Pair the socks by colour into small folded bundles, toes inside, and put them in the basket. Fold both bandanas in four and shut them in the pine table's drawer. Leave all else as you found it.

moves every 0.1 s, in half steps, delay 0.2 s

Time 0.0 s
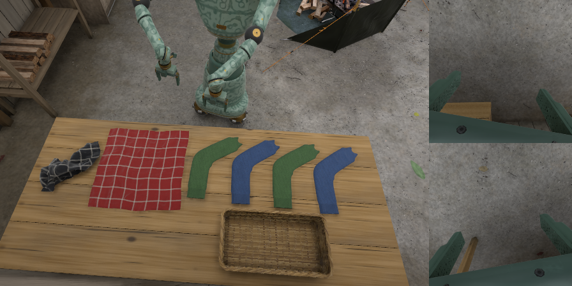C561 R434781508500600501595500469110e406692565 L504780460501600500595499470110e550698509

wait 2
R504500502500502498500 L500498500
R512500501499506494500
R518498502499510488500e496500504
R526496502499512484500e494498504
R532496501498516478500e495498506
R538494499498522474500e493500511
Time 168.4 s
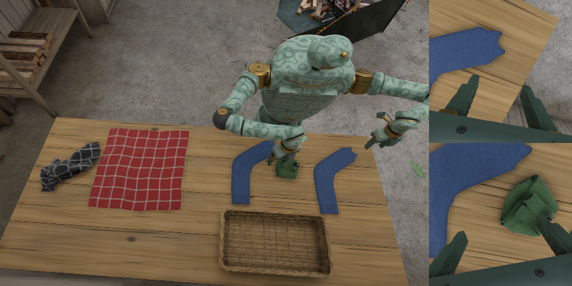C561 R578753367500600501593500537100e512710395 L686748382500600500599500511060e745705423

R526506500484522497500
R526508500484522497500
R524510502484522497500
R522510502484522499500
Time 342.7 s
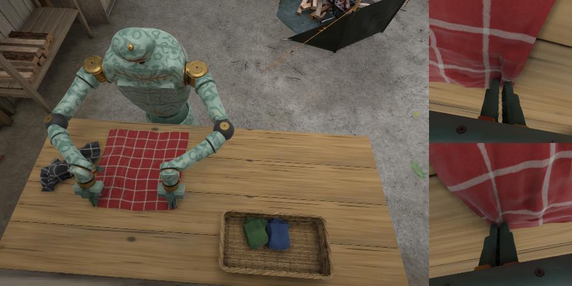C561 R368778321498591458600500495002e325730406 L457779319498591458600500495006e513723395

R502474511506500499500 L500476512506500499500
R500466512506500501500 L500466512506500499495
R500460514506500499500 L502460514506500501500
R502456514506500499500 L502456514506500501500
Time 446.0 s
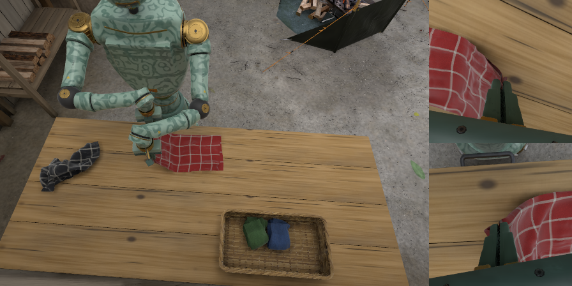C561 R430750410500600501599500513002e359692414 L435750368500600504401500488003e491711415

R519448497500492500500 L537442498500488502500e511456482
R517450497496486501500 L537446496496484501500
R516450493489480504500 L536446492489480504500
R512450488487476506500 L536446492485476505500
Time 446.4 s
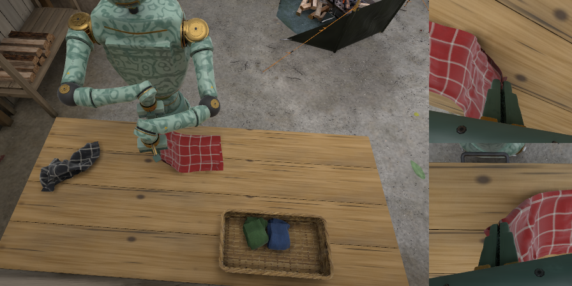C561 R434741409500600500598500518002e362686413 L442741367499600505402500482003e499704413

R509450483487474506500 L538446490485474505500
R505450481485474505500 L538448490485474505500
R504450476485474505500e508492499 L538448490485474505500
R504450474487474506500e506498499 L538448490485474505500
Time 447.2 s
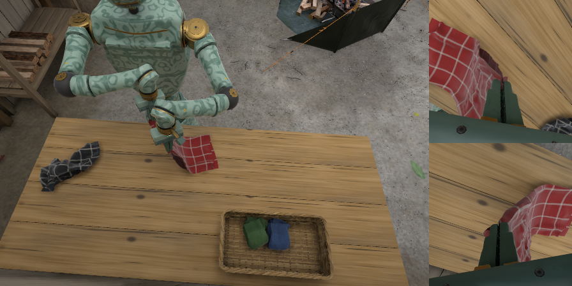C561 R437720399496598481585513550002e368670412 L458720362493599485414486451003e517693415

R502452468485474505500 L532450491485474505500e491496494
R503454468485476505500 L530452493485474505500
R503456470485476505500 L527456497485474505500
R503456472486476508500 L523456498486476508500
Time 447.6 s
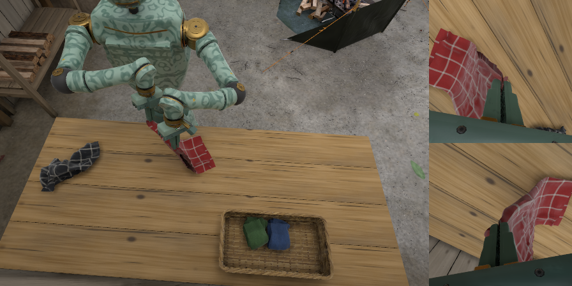C561 R437709390496595469573524564002e368665412 L466709360493596472427476436003e524687418

R504458474488476510500 L520456499488476512500
R505458472490476512500 L520456499489476514500
R505458472490478512500 L520458499489478514500
R503458472488478512500e516526499 L518458499489478514500
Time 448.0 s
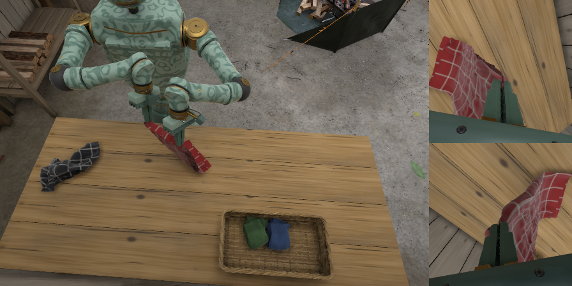C561 R438700383497592460558534574002e369662412 L471700358493592462442466426003e529683420

R503458472488476512500e521532498 L516460501489478514500
R502460474490478512500 L516460501489478514500
R503460472490478512500 L516460501489478514500
R503462470488478512500 L516460503489476514500
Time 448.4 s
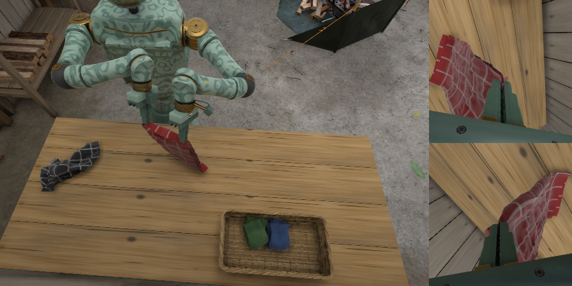C561 R438693377495588453544544579002e371661413 L475693357491589455456456422003e531681422

R503464470488476512500 L515462505489476514500
R503464472490476512500e514518500 L513462504489478514500
R501464472490478512500e516512501 L511464504489478514500
R501464470488478512500 L509464506489478514500
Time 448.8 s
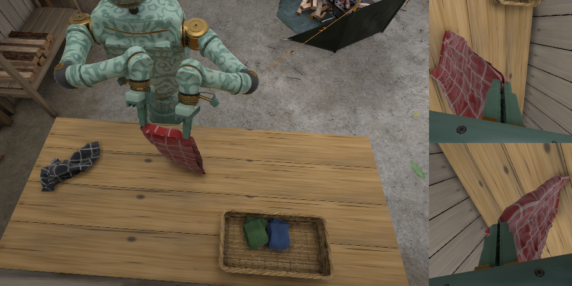C561 R439685368495584446523554581002e374660413 L479685357491584447476446419003e535678424

R501470472490478512500 L509468506490478512500e475510479
R501478482492484509500 L505476505492484509500
L501488504
hold
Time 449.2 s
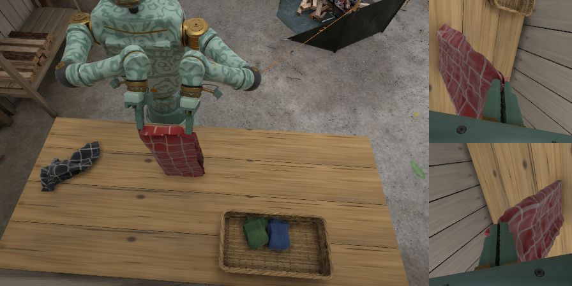C561 R439678360497580440505560580002e376661414 L481678357492579440494439421003e536676425

L499496506
R498498510
hold
hold
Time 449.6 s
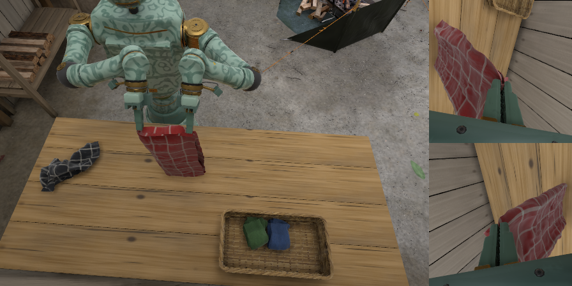C561 R439677360497579439503561579002e376661413 L481678357492579439496439421003e536676425

L499496508
hold
hold
hold
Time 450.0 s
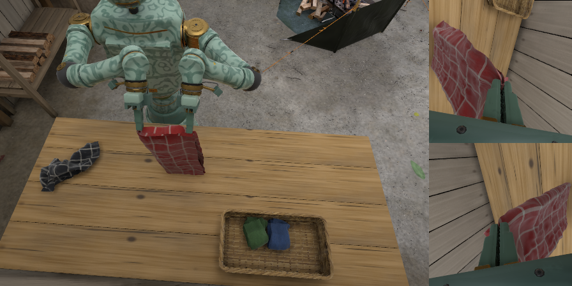C561 R439677360497579439504561579002e376661413 L481678357492579439496439421003e537676425

hold
hold
hold
R498500510 L497498506
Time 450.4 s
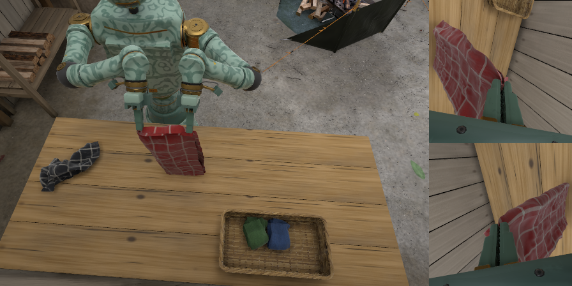C561 R439677360497579439504561579002e376661413 L481678357492579439496439421003e537676425

R498510510 L497506506
R500520512 L499516506
R500524514 L501522508
R500526514 L500526512
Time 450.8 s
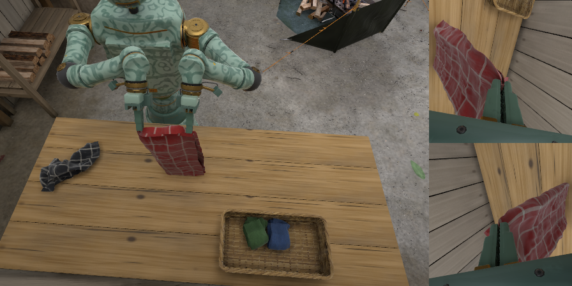C561 R439679360497579439504561579002e376661413 L481679357492579439496439421003e537676425

R499526516 L498526512
R501528518 L498526514
R500530522504500501500 L501526516504500501500
R501530527508500499500 L500530522508500501500
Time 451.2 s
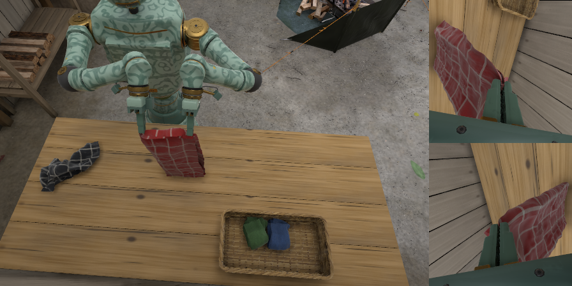C561 R439685361497579439504561579002e374666413 L481686359492579439496438421003e538681428

R500530533510500500500 L501532529510500500500
R501534539510500500500 L500534535510498500500
R500534545509500497500 L501534541510498500500
R504534547509500497500 L501536543510500500500
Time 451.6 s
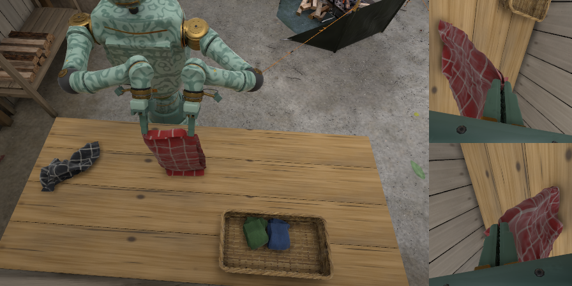C561 R439693366497583444503556582002e373668412 L481693364493583444496444417003e541683430

R504534549510500500500e502544500 L500534545508500499500
R504534547510500500500e502544500 L500534545508500501500
R504536547510500500500e502540500 L502536545510500502500
R502536545510502500500e502540500 L501536543510500500500
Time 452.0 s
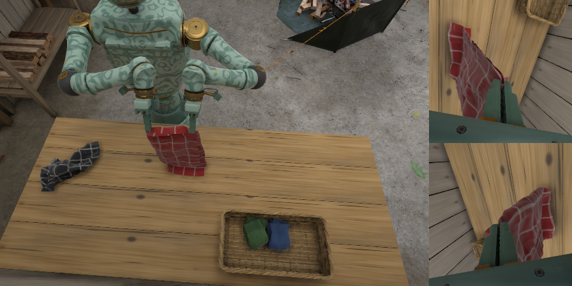C561 R440699374498586448504552586002e372670412 L482700371493586449496448414003e543683434

R503534543513502498500 L501536541512500500500
R503534541513500498500 L501536539514500500500
R503534541513498498500 L501536539514500498500
R503536541514500498500 L501536539513500498500
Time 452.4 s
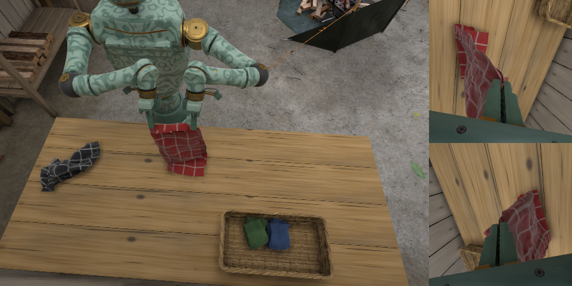C561 R440707382497590455505545589002e372672412 L482708379493589456496456410003e547685438

R503536541514500498500 L501536539512500500500e487530492
R503534541512500500500 L502536537514500500500
R503536541512500500500 L501536539514500500500
R503536539514500498500e501554506 L501536539514500498500
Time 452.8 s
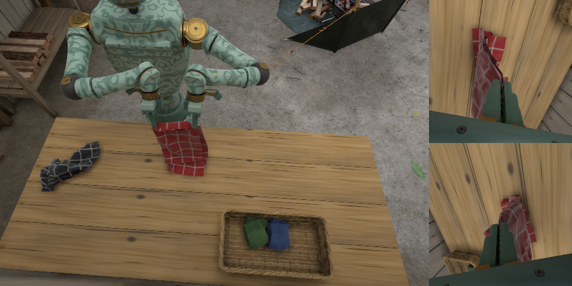C561 R441715389498593464504536593002e371676412 L483715387493593465495464407003e548686441

R503534539514500498500e501556506 L501536539513500498500
R503534539514500498500 L501536539512500500500
R505534541514500498500 L501536539514500500500
R503532539514500498500 L502534537516498499500
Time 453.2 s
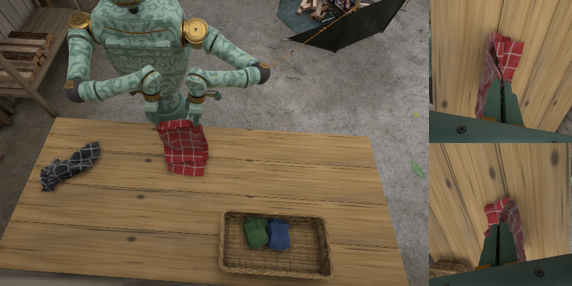C561 R441723396498597474505526596002e371681412 L483723394494596474495474404003e550688444

R503532539514500498500 L502534537516498499500
R503532539514500498500 L502534537514500498500
R503534541514500498500 L501534539514500500500
R503532539514500500500 L501532539514500500500
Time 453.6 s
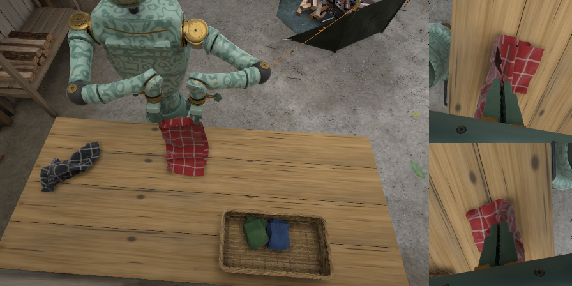C561 R441731404499599484505516599002e371686413 L483730402495599485496485401003e551689446

R502532537516500501500e498550512 L502532537516500499500
R504530537516500499500 L502534535516500499500
R502532537514500498500 L502534535514500498500
R502528535513500498500 L502530535514500500500
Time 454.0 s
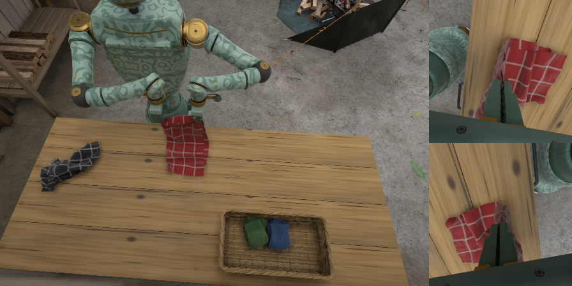C561 R442738412499600497505503600002e371694415 L484738410495600498495497400003e551692448

R502518525508500499500 L502518525
L500508510
L499502504500500498500
hold
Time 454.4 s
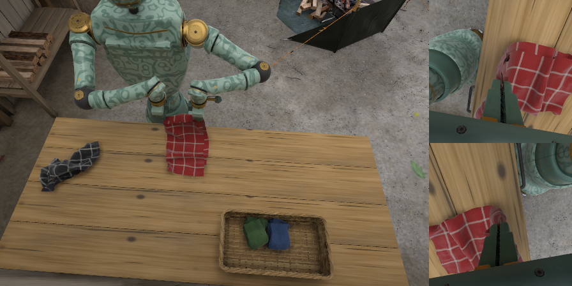C561 R442743417500600504505496600002e371697416 L484742414495600504495504400003e552693450

hold
L502500502
hold
hold
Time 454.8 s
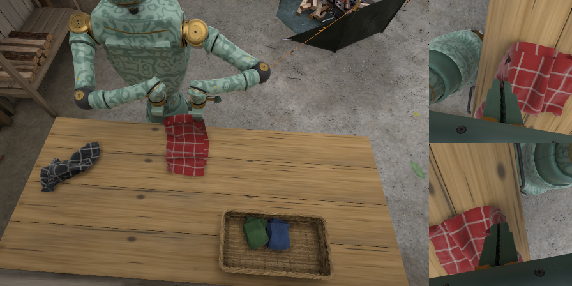C561 R442742417500600504505496600002e371697416 L484742414496600504495504400003e551693449

hold
R499474480492500501500 L498478477492500501500
R500450455484500501500 L498454453482500501500
R498440443478500500500 L498442443477500502500
R498440443478500500500e499476496 L497442445479500503500
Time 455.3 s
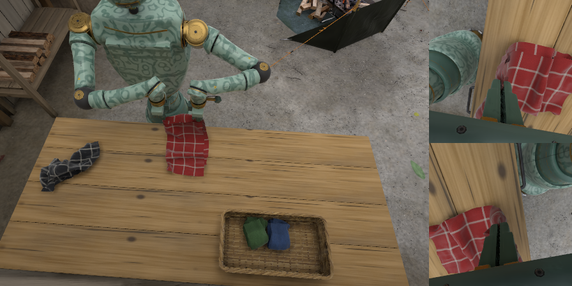C561 R442741415500600502505498600002e371696415 L484740412496600502495502400003e551692449

R498440443478500500500 L496440442479500503500
R497440445480500501500 L496440440478500500500
R497442445478500500500 L496444442478498500500e468510452
R498440443478500500500 L496444442477498502500
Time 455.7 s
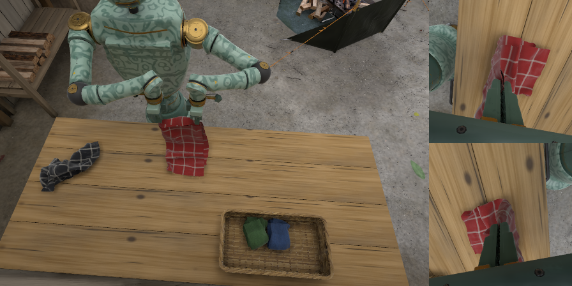C561 R441727401499599485505515599002e371683413 L483727398494599486495485401003e549687443

R498442443477500502500 L496444442477500502500
R499442445478500500500 L498442443478500500500
R499442447480500501500 L496442442480500501500
R497440447482500501500e512508502 L495442444482500501500
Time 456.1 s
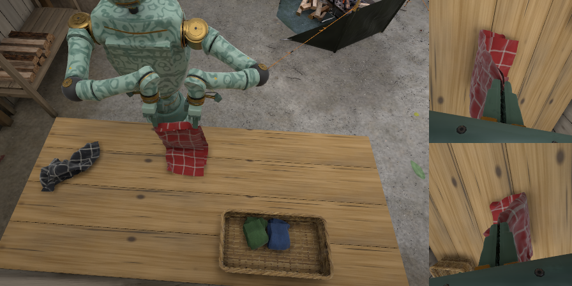C561 R441715388498595470505530595002e371676412 L483715385494595471495470405003e546686438

R497440447482500499500 L496442442482500501500
R497440445484500499500 L496440442481500503500
R497440445484500501500 L496440442481500503500
R495440446482500501500 L496440442482500501500
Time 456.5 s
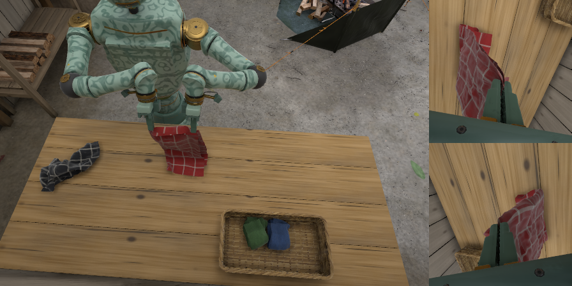C561 R440705376498591459505541591002e372672412 L482705374494592460495460408003e543684434

R495442448482500499500 L496442442482500501500
R495446448484500499500 L493444444482500501500e442514449
R496450451484500501500 L495448446482500501500e439518451
R496456453484500501500 L497452449483500503500
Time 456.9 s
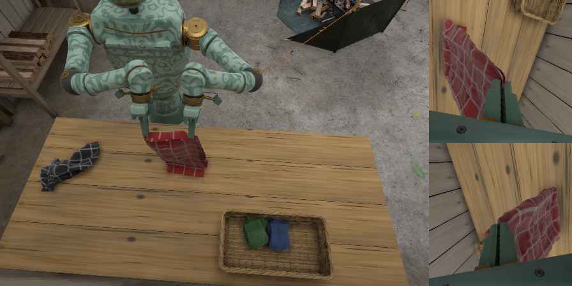C561 R439693363497586449504551586002e375669412 L481693361493586450496450414003e538681428

R495464457484500501500 L496458453483500503500
R497470461484500499500 L496464455482500501500
R496474465486500500500 L495470459484498501500
R496478467490500500500 L496474463489498502500
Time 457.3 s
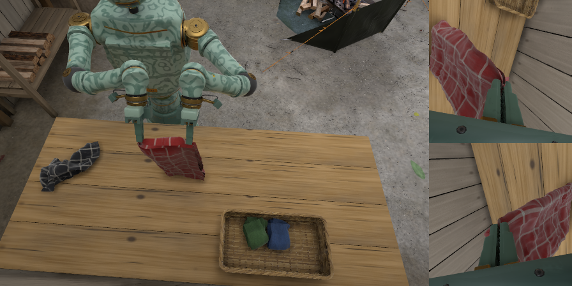C561 R439683350496579439503561579002e379666413 L481683347492579439496439421003e531682421

R497482471492500499500 L496476465492500501500
R497484473492500499500 L498478465492500501500
R494486475492500501500 L498480467492500501500
R496488477492498501500 L497484471491500503500
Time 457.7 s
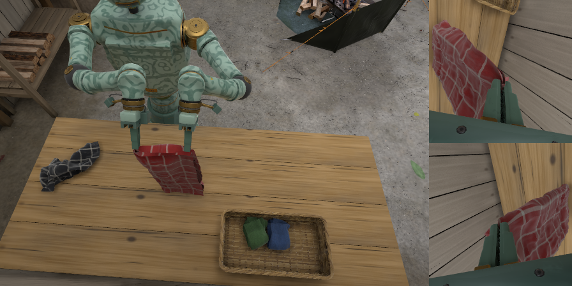C561 R438678340496575433504567574002e382663414 L480678338492575434496434425003e525681417

R498492479492498499500 L497486473489500502500
R496496485494500499500 L496490477
R496500497496500499500 L498494487494500501500
hold
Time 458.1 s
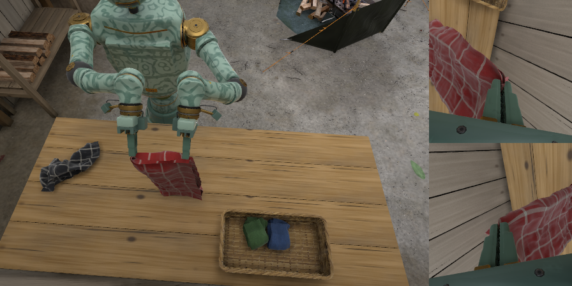C561 R438675333496571430503570571002e384661415 L480675331491571430497430429003e522682416

hold
R499502516
hold
hold
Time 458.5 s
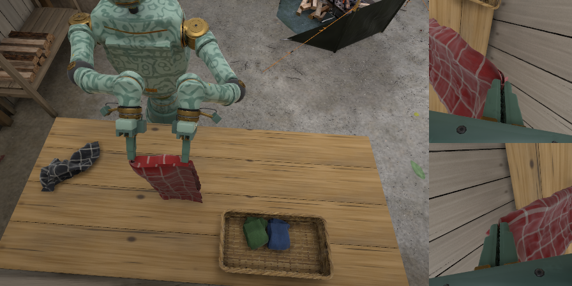C561 R438675331496570428503572570002e384661415 L480675329491569429496428431003e521682415

hold
hold
hold
hold
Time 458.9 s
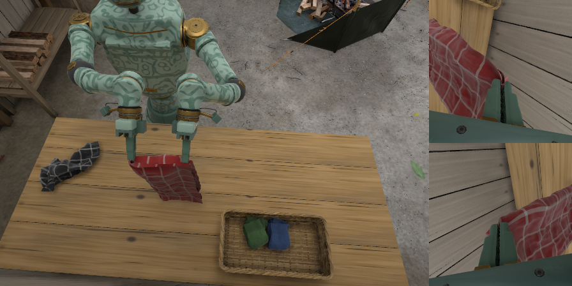C561 R438675331496570428503572570002e385661415 L480675329491570429497428430003e521682415

hold
hold
hold
hold
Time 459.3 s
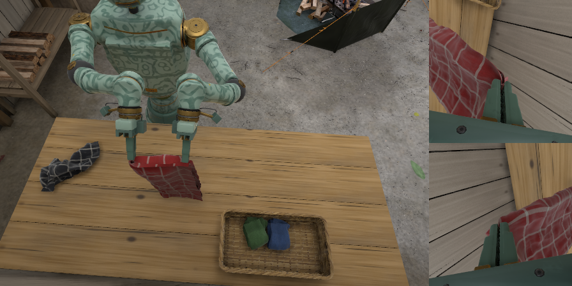C561 R438675331496570428503572570002e385661415 L480675329491570429497428430003e521682415

hold
hold
hold
hold
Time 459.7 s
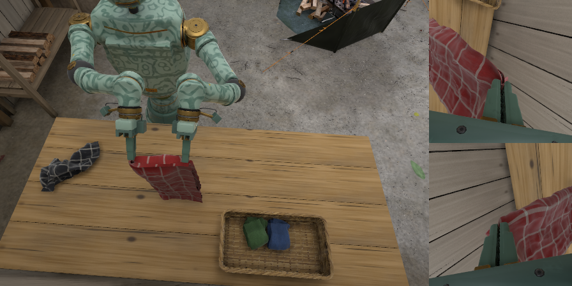C561 R438675331496570428503572570002e385661415 L480675329491570429497428430003e521682415

R500518522 L498514512
R500534526502500500500 L499530516502500500500
R499544528504500501500 L501538520
R501542531504498499500 L500536524504500501500
